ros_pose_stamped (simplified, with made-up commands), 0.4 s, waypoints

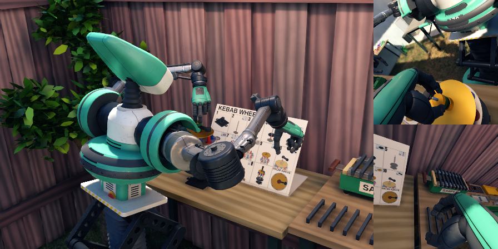R 391 -392 302, 5 16 -99, 94 -34 -1, 34, tips 15 22 124, 24 71 126, 6 71 126, -10 40 66, -22 39 59. L 406 52 299, -1 0 -100, 65 76 -1, 19, tips 16 -29 124, 25 -62 125, 7 -64 125, -10 -42 56, -22 -42 51. Base. Camera -680 -1113 888, 62 70 -36, 74 -67 -5
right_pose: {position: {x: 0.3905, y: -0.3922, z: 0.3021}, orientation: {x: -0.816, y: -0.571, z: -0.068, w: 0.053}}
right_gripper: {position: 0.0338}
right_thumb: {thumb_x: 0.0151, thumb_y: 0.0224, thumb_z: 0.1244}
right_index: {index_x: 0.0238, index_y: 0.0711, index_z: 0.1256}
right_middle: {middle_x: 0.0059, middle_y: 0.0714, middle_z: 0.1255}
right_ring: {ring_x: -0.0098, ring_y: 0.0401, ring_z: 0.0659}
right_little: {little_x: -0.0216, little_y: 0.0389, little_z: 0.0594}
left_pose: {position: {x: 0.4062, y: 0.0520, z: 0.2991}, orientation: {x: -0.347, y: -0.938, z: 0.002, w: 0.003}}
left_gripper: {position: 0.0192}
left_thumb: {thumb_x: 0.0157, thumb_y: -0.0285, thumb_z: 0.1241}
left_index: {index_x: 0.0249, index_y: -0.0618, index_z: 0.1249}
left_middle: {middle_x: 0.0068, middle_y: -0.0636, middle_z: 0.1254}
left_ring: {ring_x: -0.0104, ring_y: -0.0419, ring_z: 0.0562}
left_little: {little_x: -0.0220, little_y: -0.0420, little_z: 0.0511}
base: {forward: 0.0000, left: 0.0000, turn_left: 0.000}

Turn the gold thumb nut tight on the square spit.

right_pose: {position: {x: 0.3905, y: -0.3923, z: 0.3020}, orientation: {x: -0.816, y: -0.571, z: -0.068, w: 0.053}}
right_gripper: {position: 0.0336}
right_thumb: {thumb_x: 0.0153, thumb_y: 0.0232, thumb_z: 0.1244}
right_ring: {ring_x: -0.0099, ring_y: 0.0403, ring_z: 0.0658}
right_little: {little_x: -0.0209, little_y: 0.0396, little_z: 0.0586}
left_pose: {position: {x: 0.4056, y: 0.0508, z: 0.2999}, orientation: {x: -0.305, y: -0.952, z: 0.002, w: 0.003}}
left_gripper: {position: 0.0198}
left_thumb: {thumb_x: 0.0156, thumb_y: -0.0273, thumb_z: 0.1242}
left_index: {index_x: 0.0249, index_y: -0.0630, index_z: 0.1250}
left_middle: {middle_x: 0.0067, middle_y: -0.0648, middle_z: 0.1256}
left_ring: {ring_x: -0.0106, ring_y: -0.0421, ring_z: 0.0561}
left_little: {little_x: -0.0216, little_y: -0.0420, little_z: 0.0510}
base: {forward: 0.0000, left: 0.0001, turn_left: 0.000}
